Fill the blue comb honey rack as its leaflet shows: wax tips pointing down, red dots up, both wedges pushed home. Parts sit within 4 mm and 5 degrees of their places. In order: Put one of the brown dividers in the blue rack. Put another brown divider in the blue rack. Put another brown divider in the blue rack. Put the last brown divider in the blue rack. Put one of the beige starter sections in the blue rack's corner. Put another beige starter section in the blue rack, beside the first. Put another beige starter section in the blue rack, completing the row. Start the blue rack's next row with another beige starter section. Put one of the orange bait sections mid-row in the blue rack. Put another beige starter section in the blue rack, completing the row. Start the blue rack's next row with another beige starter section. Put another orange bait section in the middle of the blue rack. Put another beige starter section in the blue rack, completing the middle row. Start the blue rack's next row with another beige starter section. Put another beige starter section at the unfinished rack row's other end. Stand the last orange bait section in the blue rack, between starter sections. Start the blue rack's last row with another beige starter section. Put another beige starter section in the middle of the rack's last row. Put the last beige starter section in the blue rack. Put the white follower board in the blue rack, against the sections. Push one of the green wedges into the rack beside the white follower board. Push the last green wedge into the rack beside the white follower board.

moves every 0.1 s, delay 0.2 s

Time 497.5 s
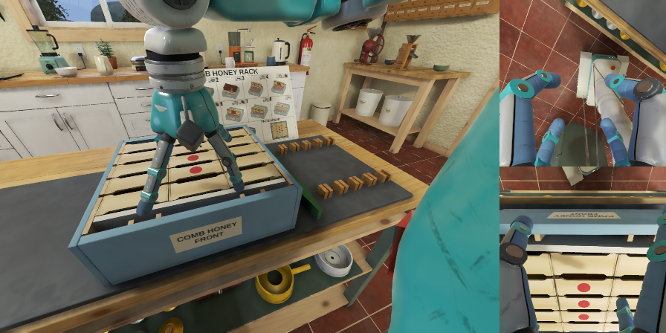C534 R479545306498600507410495543126t500427623i595500609m500572623r404500609e540487343 L410539234501600500488500599068t500541623i541500623m500459623r459500623e379472170 E454534

R517499534497490500500t500508499m500490499
R521499542497488499500t500506499m500489499
R522498545497487499500t500505500m500489500
R522498546497486500500t500505500m500488500
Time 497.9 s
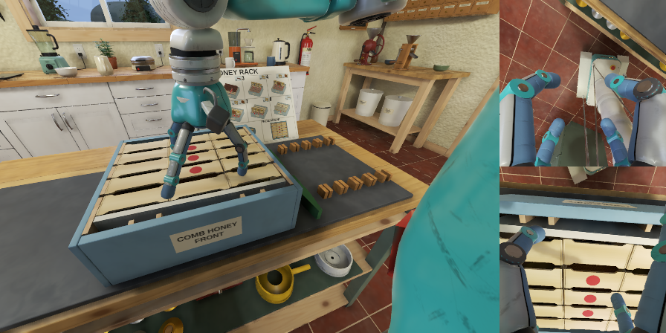C534 R485545318498600504406497533103t500442623i596500609m500558623r403500608e554483345 L410539234501600500488500599068t500541623i541500623m500459623r459500623e379472170 E454534

R523498546497486500500t500506500m500487500
R523498546497486499500t500507500m500488500
R522498546497486499500t500508500m500488500
R522499546497487500500t500508500m500488500e514490498
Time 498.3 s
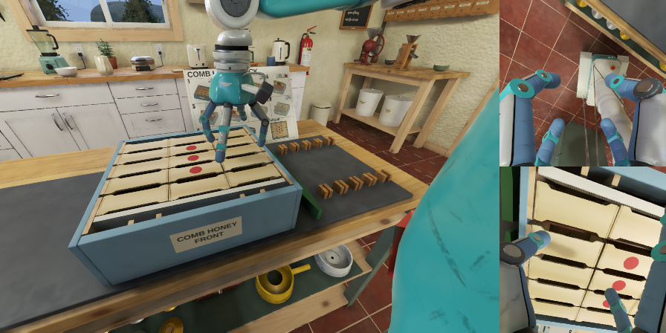C534 R495545338499600498401499513082t500449623i596500609m500544623r403500608e568478344 L410539234501600500488500599068t500541623i541500623m500459623r459500623e379472170 E454534

R523499546497487500500t500508500m500488500e511492498
R523498546497486499500t500509500m500488500
R522498545497486499500t500512500m500495500
R521499543497486499500t500512500m500495500
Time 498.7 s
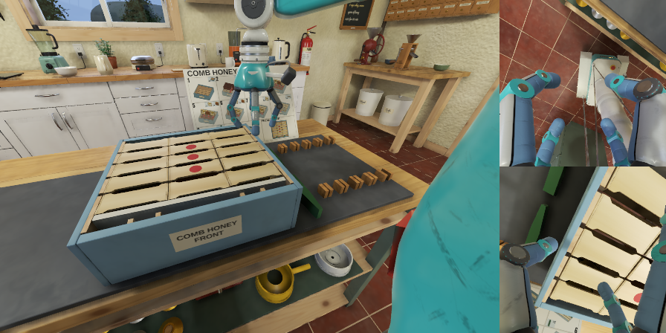C534 R505544359500600493400500492060t500458623i596500609m500531623r403500608e572475343 L410538234501600500488500599068t500541623i541500623m500459623r459500623e379472170 E454534

R519499539497487500500t500512500
R516503532498489500500t500503499m500492498
R512509524499492499500t500510496i496500503m500481493r503500502
R508514516500496500500t500503499i501500500m500497499r501500500
